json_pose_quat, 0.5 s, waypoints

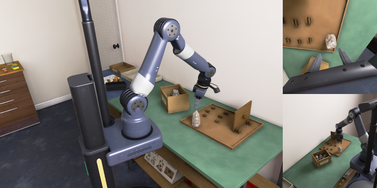R 462 35 149, -12 19 -98, -78 -63 -3, 58. Base. Camera -238 -882 782, 33 84 -43, 91 -40 -9
{"arm": {"position": [0.462, 0.035, 0.149], "rotation": [0.059, -0.898, 0.426, 0.093], "gripper": 0.058}, "base": [0.000, 0.000, 0.000]}

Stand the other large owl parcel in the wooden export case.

{"arm": {"position": [0.461, 0.020, 0.135], "rotation": [0.061, -0.875, 0.468, 0.105]}}
